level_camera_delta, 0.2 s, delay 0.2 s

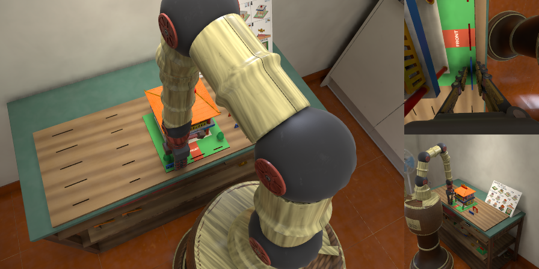R -34 938 384, 0 100 0, 42 0 -91, 22. Base. Camera 984, 5 88 47, 100 -6 0

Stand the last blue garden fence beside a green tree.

R501485500500500500504 B500500500
